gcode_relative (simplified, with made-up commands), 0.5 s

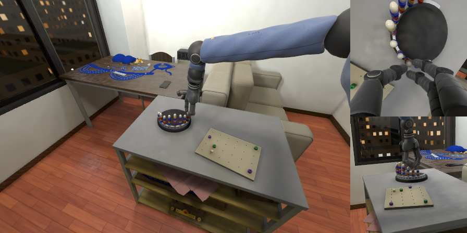R 847 -16 112, 16 6 -99, 97 16 16, 3, tips 0 -14 174, 15 20 179, -15 5 174. Base. Camera 144 4 623, 78 7 -62, 9 -100 0

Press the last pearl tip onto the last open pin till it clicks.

G91 G1 X-53.9 Y-33.0 Z26.8 A-0.5 B1.2 C15.0 S15.9
M100 (thumb) 0.0 -3.2 1.2
M100 (index) 0.0 -1.6 -1.0
M100 (middle) 0.0 7.6 2.9
